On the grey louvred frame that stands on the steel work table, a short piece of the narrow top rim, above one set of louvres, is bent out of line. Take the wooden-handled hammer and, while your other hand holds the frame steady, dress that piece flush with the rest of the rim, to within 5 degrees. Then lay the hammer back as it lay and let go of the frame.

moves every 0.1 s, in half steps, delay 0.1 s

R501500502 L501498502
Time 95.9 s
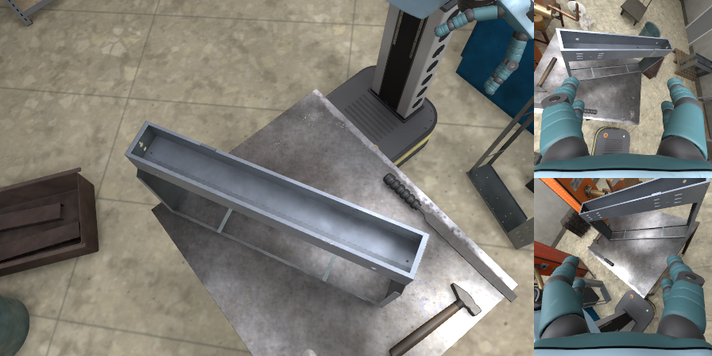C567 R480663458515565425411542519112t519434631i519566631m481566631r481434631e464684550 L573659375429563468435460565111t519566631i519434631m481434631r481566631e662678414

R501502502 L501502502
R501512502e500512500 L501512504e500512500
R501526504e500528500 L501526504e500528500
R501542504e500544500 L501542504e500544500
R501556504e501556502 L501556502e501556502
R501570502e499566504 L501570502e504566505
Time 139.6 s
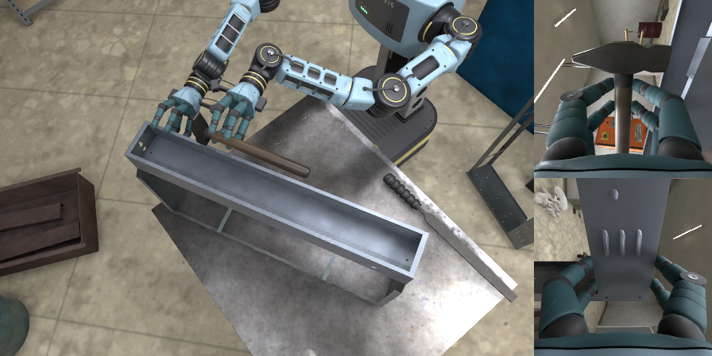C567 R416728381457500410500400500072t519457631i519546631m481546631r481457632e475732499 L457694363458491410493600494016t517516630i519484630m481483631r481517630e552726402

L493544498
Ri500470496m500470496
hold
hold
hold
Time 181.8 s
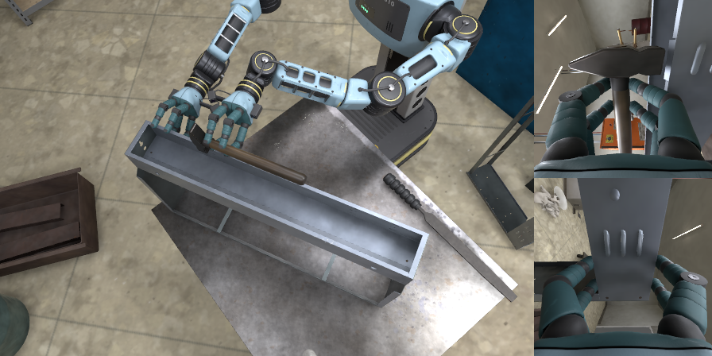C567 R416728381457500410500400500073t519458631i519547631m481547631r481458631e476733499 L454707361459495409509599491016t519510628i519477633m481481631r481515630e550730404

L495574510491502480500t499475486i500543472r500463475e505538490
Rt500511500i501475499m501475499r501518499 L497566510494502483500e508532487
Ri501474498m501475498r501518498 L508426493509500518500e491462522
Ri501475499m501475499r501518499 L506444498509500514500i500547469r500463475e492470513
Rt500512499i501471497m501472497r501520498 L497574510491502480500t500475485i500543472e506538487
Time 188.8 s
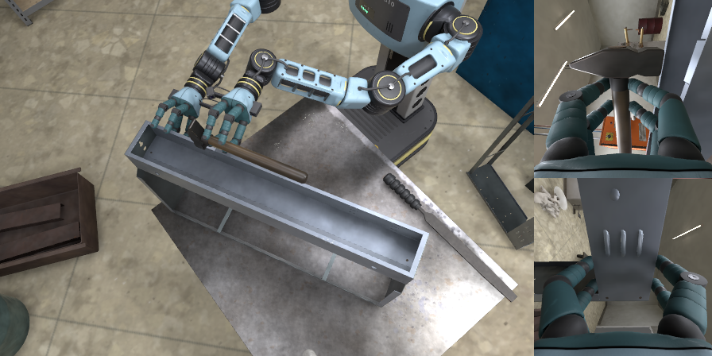C567 R416728381457500410500400500073t519458631i519547631m481547631r481458631e476733499 L454698361459491409499600490016t519512628i519479632m481481632r481515629e549727405

Ri501472498m501473498r501521498 L509414495510500522500e491460522
Ri501472498m501472498r501521498 L504468499505500507500i500547470m500544471e496488508
Ri501473498m501473498r501520498e499502498 L495584510490500478500i500543473m500543471e509538488
L499542504494500489500e505520492
Rt500512499i501473498m501474498r501519498 L509412495510500522500e491458522
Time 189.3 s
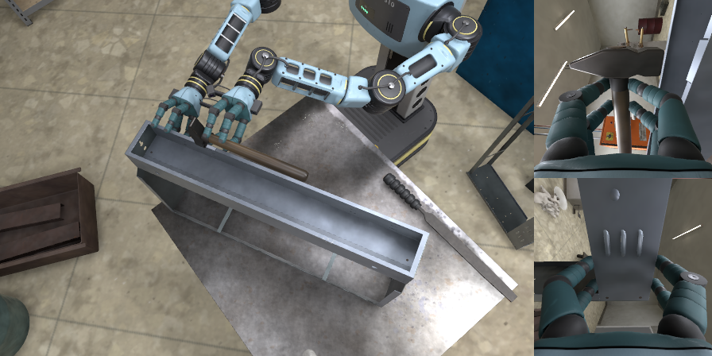C567 R416728382457499410500400500073t519458631i519547631m481547631r481458631e476733499 L454703362459491409503599489016t519512628i519479632m481481632r481515629e550730404

L504468499505500507500i500547470e496482506
Ri501474498m501474498r501519498 L495584508490502478500i500543473e509538488
Ri501474498m501475498r501518498 L499542504496502489500e505520490
Rt500511500i501473498m501473498r501518499 L509414495510500522500e489458523
Ri501475498m501475498r501518498 L504468501505500509500i500547470e493488509
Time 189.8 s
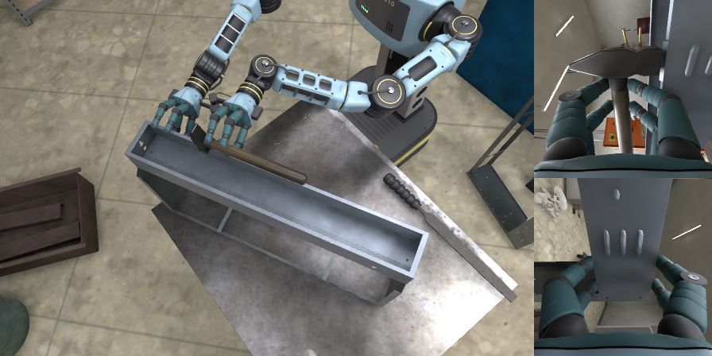C567 R416728381457500410500400500073t519458631i519547631m481547631r481458631e476733499 L454707361458490410507599486016t519509627i519477633m481480632r481515629e550732403

Ri501475499m501475499r501518499e499502498 L495586510490500478500i500543473e507540491
Rt500512500i501472498m501473498r501519499 L500542506494500489500e505522492
Rt500513499i501470497m501470497r501521498 L509412495510500522500e491458522
Rt500514499i501469497m501469497r501522498 L504468501505500507500i500547470e496488508
Rt500515499i501467496m501468496r501524497e501502496 L495584510490502478500i500543473e507540489
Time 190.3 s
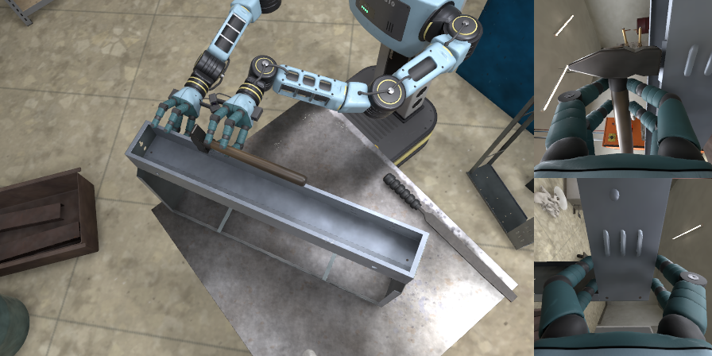C567 R416728381457500410500400500073t519458631i519547631m481547631r481458631e476733499 L454704361459491409504599488016t519512628i519479632m481481632r481515629e550731404

Ri501468496m501468496r501524497 L498542505496500489500e504520494
Ri501469497m501469497r501523497 L508414493510500522500e491458522
Ri501470497m501470497r501523497 L504468499505500507500i500547471e496482506
Rt500514499i501471497m501471497r501523497 L497586510490502478500t500475485i500543473e508538487
L500542506494500489500
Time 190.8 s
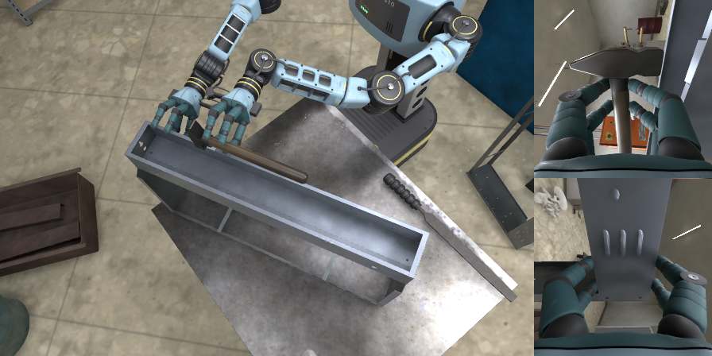C567 R416728381457500410500400500073t519458631i519547631m481547631r481458631e476733499 L454698361460491409499600491016t519511628i519479632m481481632r481515629e549728405

L509414495510500522500
Ri501471497m501472497r501522497 L504466499505500507500t500478487i500548470
L495584510490502478500t500476486i500544473e509538488
Ri501472498m501473498r501521498 L499542504494500489500e505520492
L511400494511500524500e488446526
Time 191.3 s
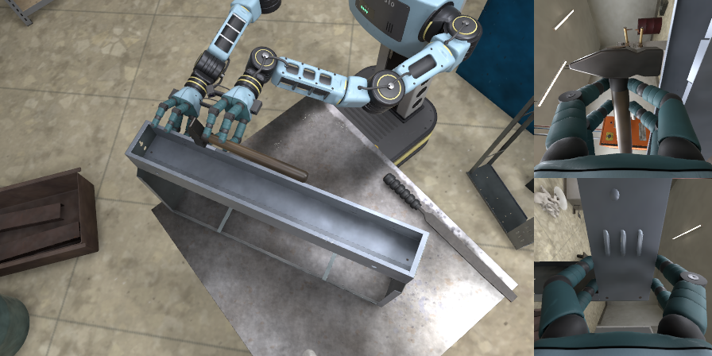C567 R416728382457500410500400500073t519458631i519547631m481547631r481458631e476733499 L454703362459491409503599489016t519511628i519479632m481481632r481515629e549731404

L509382497512500521500i500547470e486438526
Rt500513500i501473498m501473498r501520498 L504452505499502498500i500543473
L499530509491502480500
Ri501470497m501471497r501520498
Rt500514498i501468496m501469496r501522497 L499520503
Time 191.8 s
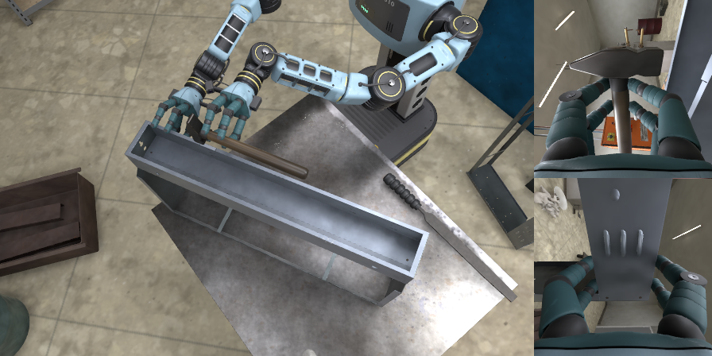C567 R416728381457500410500400500073t519458631i519547631m481547631r481458631e476733499 L454697361459492409503599489016t519511628i519479632m481481632r481515629e549727405

Rt500515499i501467496m501467496r501524497
Ri501466496m501467496r501525497
Ri501469497m501470497r501524497
Rt500514499i501471497m501471497r501522497 L503490503499500504500
Ri501471497m501471497r501522497 L513442508502502525500
L520418514501504538500
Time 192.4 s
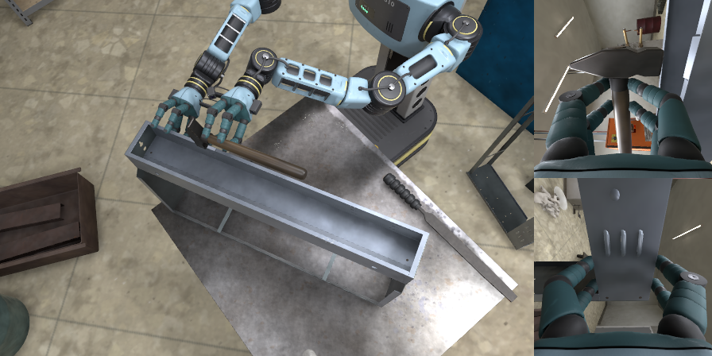C567 R416728381457500410500400500073t519458631i519547631m481547631r481458631e476733499 L454700361458491410507599487016t519511628i519479632m481481632r481515629e550729404

Rt500513499i501471497m501472497r501521497 L507536512488502509500
Ri501472497m501472497 L490662508475500471500e516578475
Ri501470497m501471497r501521498 L494584502488500485500e509538484
Ri501471497m501471497r501521498 L511432500507502519500e495470510
Ri501472498m501473498r501520498 L505470502505500507500i500546471e498488505
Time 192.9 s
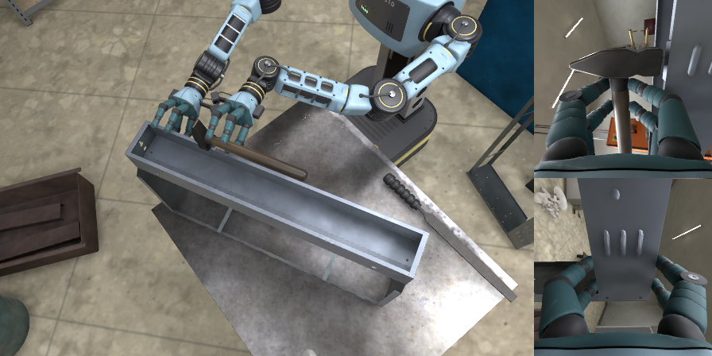C567 R416728381457500410500400500073t519458631i519547631m481547631r481458631e476733499 L454707363457483411505598479016t519510627i519477633m481481632r481515629e551734402

L494586502490498478500i500543473e505538496
L498544501496500489500e501518497
Ri501470497m501471497r501521498 L513414500510502522500e490462514
Ri501471497m501471497r501520498 L504466501505500509500i500548471e496484506
Rt500512499i501473498m501473498r501520498 L492584503490498478500i500543474e505532496
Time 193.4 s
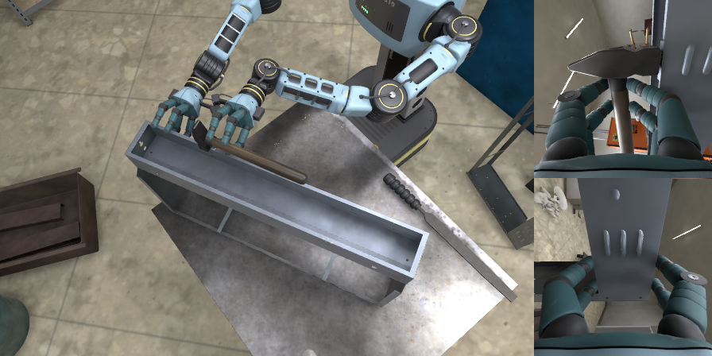C567 R416728381457499410500400500073t519458631i519547631m481547631r481458631e476733499 L455704363458484411502598481016t519511628i519479632m481481632r481515629e551733402

L496544501496500489500e503520497
Ri501471497m501471497r501520498 L513414500510502522500e492462513
Ri501472498m501472498r501520498 L504466501507502508500i500548470e497486503
Ri501473498m501474498r501520498 L494582502490500478500i500544473e506536494
L499542503496500489500e502522493
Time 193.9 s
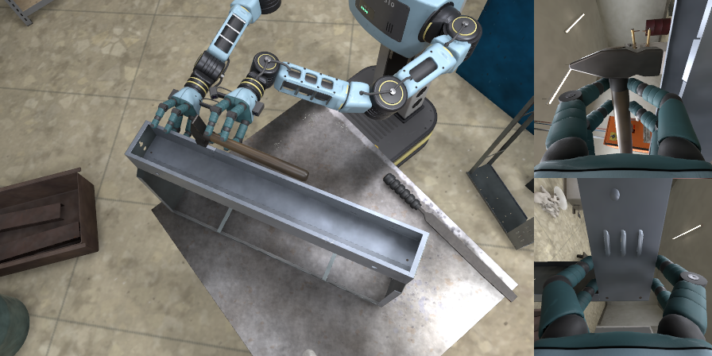C567 R416728381457500410500400500073t519458631i519547631m481547631r481458631e476733499 L455698363458484411497599484016t519511628i519479632m481481632r481515629e551730403

Ri501472498m501473498 L513414500510502522500e490462514
Ri501473498m501473498r501519498 L504466501505500507500i500547470e496486506
Rt500512500i501474498m501474498r501519498 L492582503490498478500i500544473e503532497
L497540503496500489500e501520497
L511412500510502522500e491462516
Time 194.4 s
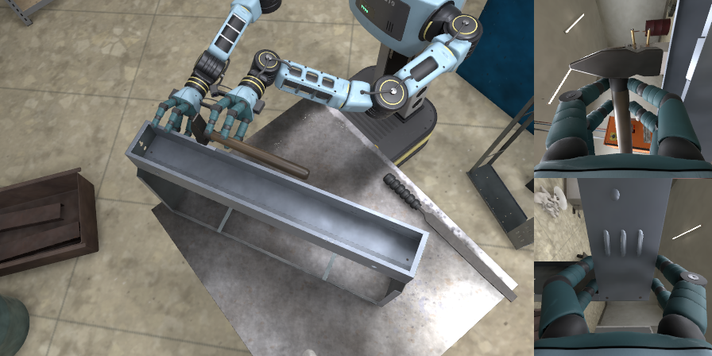C567 R416728382457499410501400500073t519458631i519547631m481547631r481458631e476733499 L455703363458484411501598482016t519511628i519479633m481481632r481515629e551732402

Ri501471497m501471497r501520498 L504466501505500509500t499480489i500548468m500544470e496486506
Rt500513499i501469497m501469497r501522498 L494582502490498478500t499477488i500544471m500543471e507536495
L499540503497500491500e503518497
Rt500515499i501468496m501469496r501523497 L513412500510502522500e492460513
L505466502505500507500i500548469e498486505
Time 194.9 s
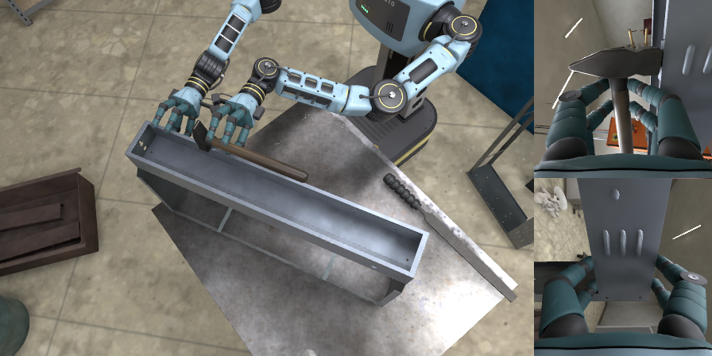C567 R416728382457500410500400500073t519458631i519547631m481547631r481458631e476733499 L454707363458484411505598480016t519509628i519477633m481481632r481515629e551734402

Ri501470497m501471497r501523497 L493582505490500478500t500476486i500543473e506532494
L497542503496500489500e503520497
L511412500510502522500e491462516
L504466501505500507500i500547470e496488506
Rt500514499i501471497m501471497r501522497 L492582503488498479500i500543473m500542472e507534495
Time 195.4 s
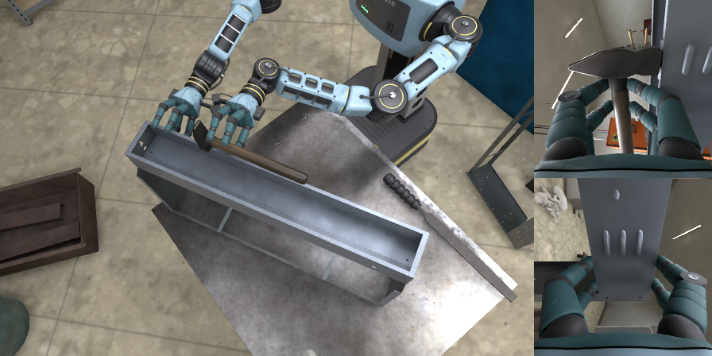C567 R416728381457500410500400500073t519458631i519547631m481547631r481458631e476733499 L455705363458485411502598482016t519512628i519480632m481481632r481515629e551733402

L499542503495500491500e504518494
L513412500510502522500e492460513
L504466501505502507500i500547470m500543471e497488503
Rt500513499i501472498m501472498r501521498 L492582503490500478500i500543473m500542472e504532494
L497542503496500489500
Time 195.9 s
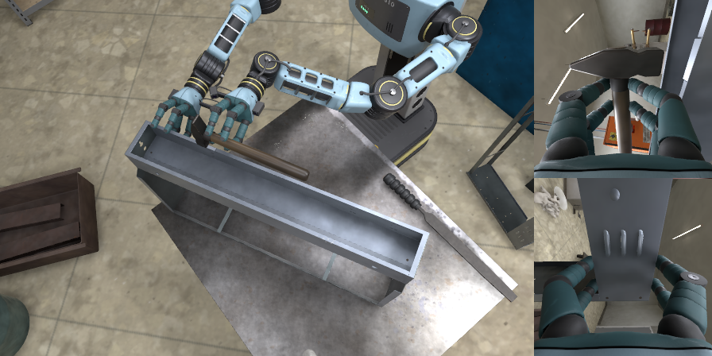C567 R416728381457500410500400500073t519458631i519547631m481547631r481458631e476733499 L455698363458484410497599484016t519512628i519479632m481481632r481515629e551730403

Ri501473498m501473498r501520498 L513412500510502522500
Ri501472497m501471497r501520498 L505466502505500509500i500547470m500543471e496486506
Ri501472498m501473498r501521498 L494582502490498478500i500543473m500542472e507536495
L499542503496500489500e502520495
Rt500512499i501472497m501472497r501520498 L511412500510502522500e491462516
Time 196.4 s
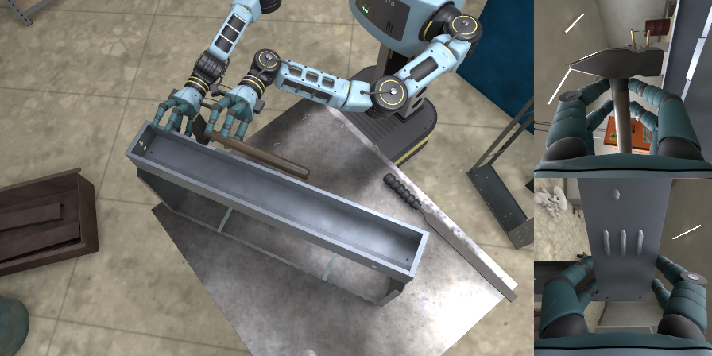C567 R416728382457499410501400500073t519458631i519547631m481547631r481458631e476733499 L455703363458485411501598482016t519512628i519479632m481481632r481515629e551732402

Ri501473498m501472497r501520498 L505466502505500509500t499478487i500547470m500543471e496486506
Ri501473498m501473498r501520498 L492582503488498479500i500543473m500542472e507532495
L499540503494500489500e504518494
Ri501472498m501473498 L513398500511502524500e493450515
L514380503512502521500i500547470m500543471e491444516
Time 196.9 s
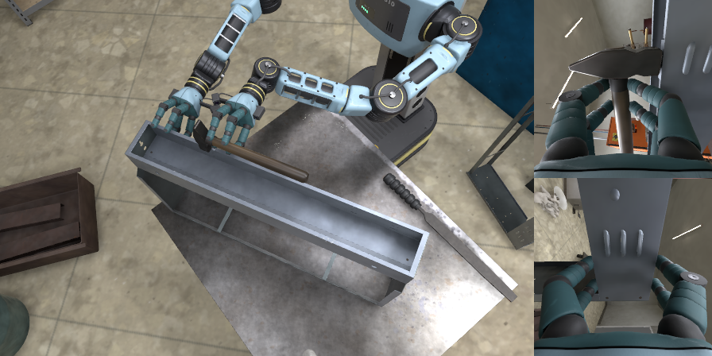C567 R416728382457500410501400500073t519458631i519547631m481547631r481458631e476733499 L455707363458484411505598480016t519509627i519477633m481481632r481515629e552735402

Ri501474498m501474498r501519498 L505450507499500498500t500475485i500543473m500542472
L496528508491500480500
L494542502
Ri501475498m501475498r501518498
Ri501475498m501475498r501518498
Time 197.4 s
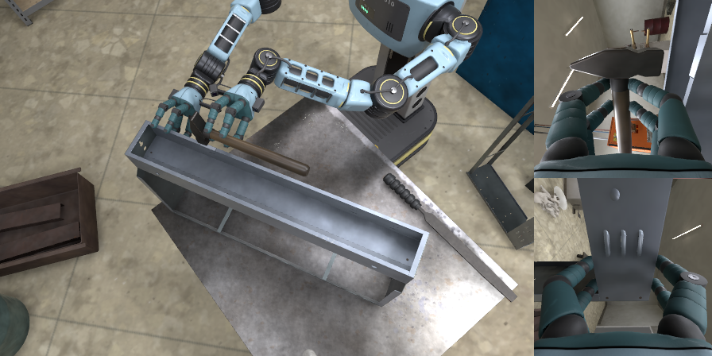C567 R416728381457500410500400500073t519458631i519547631m481547631r481458631e476733499 L455699363457485411504598481016t519512628i519479632m481481632r481515629e551730403

Rt500511500i501475499r501518499
Ri501475499r501518499
L503488501501500504500
Rt500512499i501471497m501472497r501519498 L512440504510502522500
Rt500513499i501469497m501470497r501521498 L517416507514502533500
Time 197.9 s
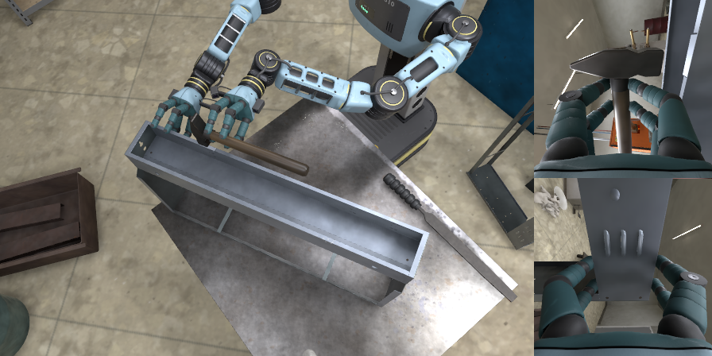C567 R416728381457500410500400500073t519458631i519547631m481547631r481458631e476733499 L455699363457485411505598481016t519512628i519479632m481481632r481515629e551731402

Rt500514499i501469496r501522497 L501534504501500504500i499543474m499542472r499463475e501518497
Ri501470497m501471497r501522497 L485662499485496469500e510568488
Rt500513499i501471497m501471497r501521498 L493584498493498486500e505540490
Ri501472498m501472498r501521498 L511430502509502520500e495468510
Ri501473498m501473498r501520498 L505466502505502507500t500476485i499546472m499542472r499462475
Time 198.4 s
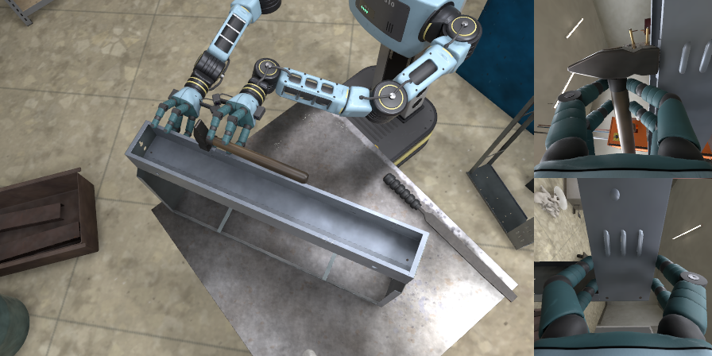C567 R416728381457500410500400500073t519458631i519547631m481547631r481458631e476733499 L455707363458484411504598480016t519511628i519478632m481481632r481515629e552734402

L492584501490498478500i499543474m499542473r499463475
L496544501496500489500e502524495
L511414502510502522500e494460513
L505466502505502509500i499547471m499543472r499462475
Rt500512500i501473498m501474498r501519498 L492582501490498478500i499544473m499543472r499463475
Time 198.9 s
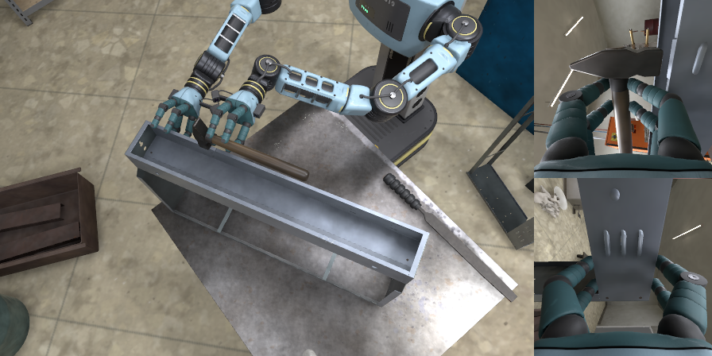C567 R416728381457500410500400500073t519458631i519547631m481547631r481458631e476733499 L455700363458484411499599483016t519511628i519479633m481481632r481515629e551733402

L498542501496500489500e502522495
Ri501473498m501473497r501519498 L511412502509502520500e494460513
Rt500513499i501470497m501470497r501521498 L505464502505500507500i499547471m499543472r499462475e497484503
Rt500514499i501468496m501469496r501522497 L492582501490498478500i499544473m499543472r499463475e505530496
L496542501497500491500e503520497
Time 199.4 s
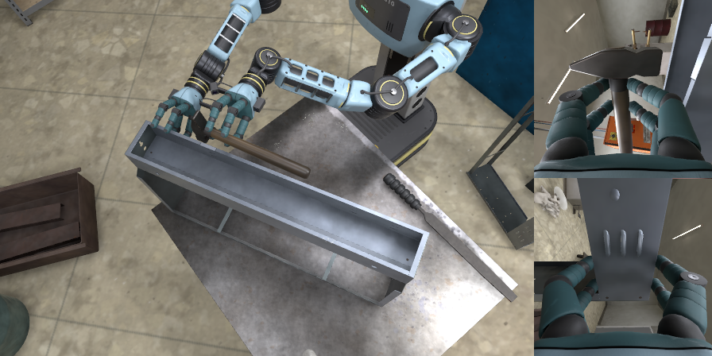C567 R416728382457500410500400500073t519458631i519547631m481547631r481458631e476733499 L456699364458484411499599483016t519511628i519479633m481481632r481515629e551731402

L513414502510502522500e492464513
Ri501471497m501471497r501522497 L505464502505500509500i499548471m499543472r499463475e498486505
L494582502490498478500i499544473m499543472r499463475e505536496
Ri501472498m501472498r501522498 L496542501496500489500e503516497
Rt500513499i501470497m501471497r501521498 L511414502509502520500e496462512
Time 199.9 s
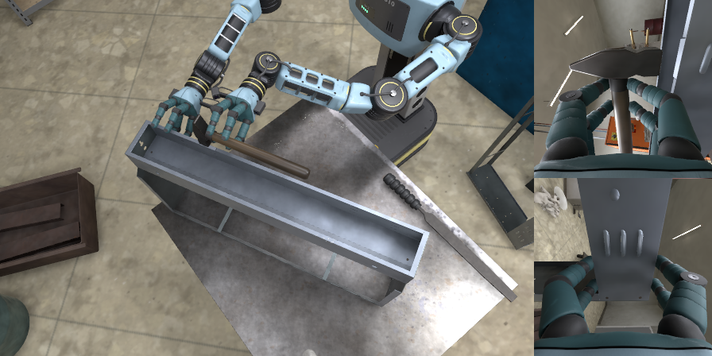C567 R416728382457500410500400500073t519458631i519547631m481547631r481458631e476733499 L455707364458485411505598481016t519510627i519478633m481481632r481515629e551733402

Ri501471497m501472497r501521498 L505464502505502507500i499548471m499543472r499463475e497486503
L492582501490498478500i499544473m499543472r499463475e506536498
L498542501497500491500e502522495
Ri501470497m501470497r501522498 L513414502510502522500e490464514
L506464504505500509500i499548471m499543472r499463475e498486505
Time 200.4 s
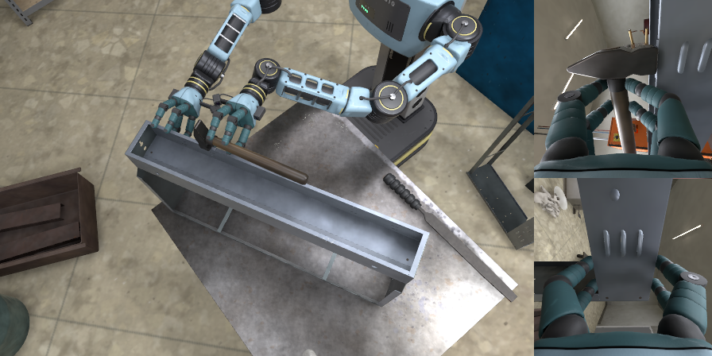C567 R416728381457500410500400500073t519458631i519547631m481547631r481458631e476733499 L455707363457485411505598481016t520509627i519477633m481480632r481515629e552735402

Ri501472498m501472498r501521498 L492582503490498478500i499544473m499543472r499463475e505530496
L496540501494500489500e502520495
Ri501470497m501470497r501522498 L511412502508502523500e494464513
L505464502505502509500i499548470m499543471r499463475e497486503
Ri501472497m501472497r501521497 L494582500490498478500i499544473m499543472r499463476e505534496
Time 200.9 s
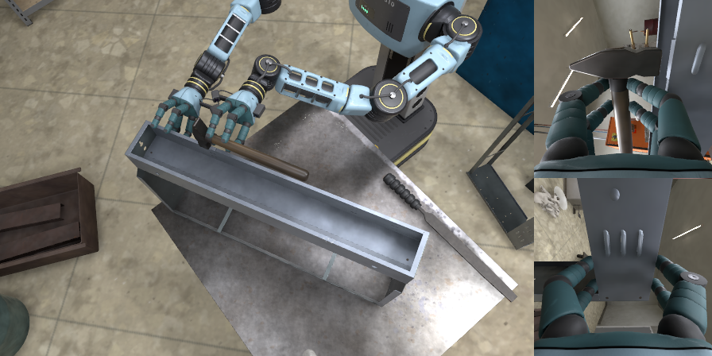C567 R416728381457500410500400500073t519458631i519547631m481547631r481458631e476733499 L455704363458484411503598482016t519510627i519478633m481481632r481515629e551734402

Ri501471497m501471497r501521497 L498542501496500489500e503518497
L513414500510502522500e490464514
Ri501472498m501473498r501521498 L505464502507500508500i499548471m499543472r499463475e496482506
L492580501492498477500i499544473m499543472r499463475e504534499
Ri501473498m501474498r501520498 L496542501496500489500e504516499
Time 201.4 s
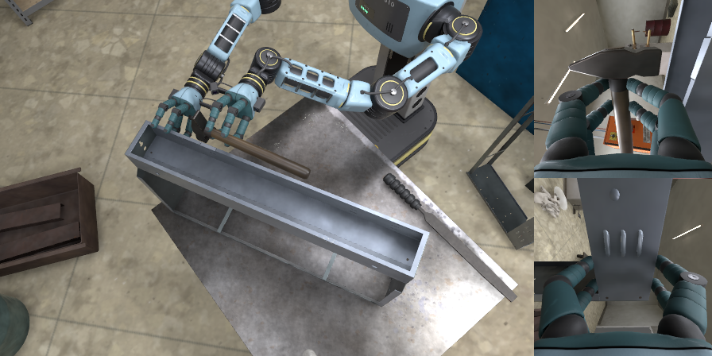C567 R416728382457500410500400500073t519458631i519547631m481547631r481458631e476733499 L456699364458485411499599483016t519510627i519478633m481480632r481515629e551731403

Ri501472497m501471497r501520498 L511412502510502522500e492460513
Rt500512499i501473498m501473498r501520498 L505464502505502509500i499548471m499543472r499463475e497484503
L494580500492498477500i499544473m499543472r499463475e505530496
Ri501472497m501473497r501520498 L498544501496500489500e503522497
Ri501471497m501472497r501520498 L513398502511502524500e490458519
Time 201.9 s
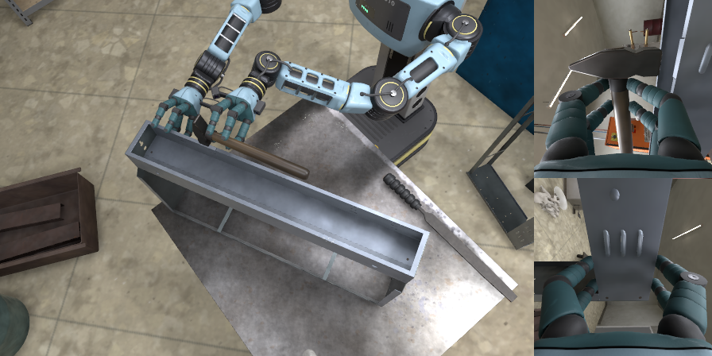C567 R416728382457499410500400500073t519458631i519547631m481547631r481458631e476733499 L455707364457485411505598481016t519510627i519478633m481481632r481515629e551733402

Ri501473498m501474498r501520498 L515378507512502521500i499548471m499543472r499463475e489446517
L505450509501500497500i499544473m499543472r499463475e495474508
Ri501474498m501475498r501519498 L498528505493500481500
Ri501474498m501474498r501519498 L495542498491498482500
Ri501475498m501475498r501518498 L498520501495500491500
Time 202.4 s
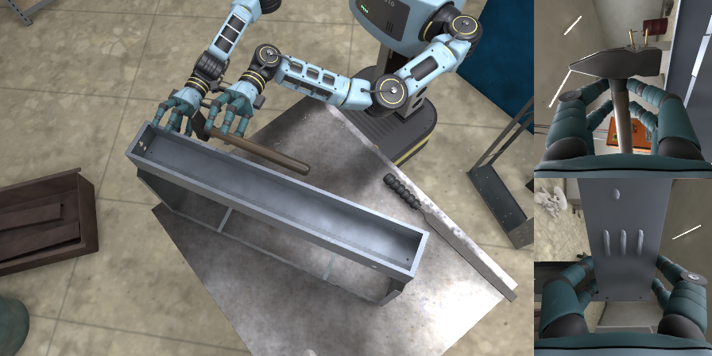C567 R416728381457500410500400500073t519458631i519547631m481547631r481458631e476733499 L455698364457486411503599483016t519510627i519478633m481481632r481515629e551730403

Ri501475498m501475498r501518498
Rt500511500i501475499m501475499r501518499 L501500502
Ri501475499m501475499r501518499
Rr501518499 L502488499501500504500
Rt500512499i501471497m501472497r501519498 L508440497507498521500
Rt500513499i501469497m501469497r501521498 L510418492512498532500
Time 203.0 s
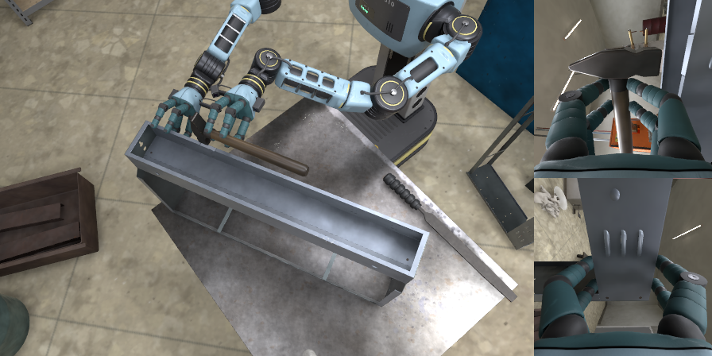C567 R416728381457500410500400500073t519458631i519547631m481547631r481458631e476733499 L455700364457486411506598482016t519510627i519478633m481481632r481515629e551731402

Rt500514499i501468496m501469496r501522497 L498538494497496503500e497520503
Rt500513499i501470497m501471497r501521497 L484664497482496468500e512574487
Ri501472497m501472497 L493584498490498484500e507536489
Ri501473498m501473498r501521498 L509430497509502518500t500475484i499544473m499543472r499463475e490468514
L505468502505502507500i499547472m499543472r499463475e497488503
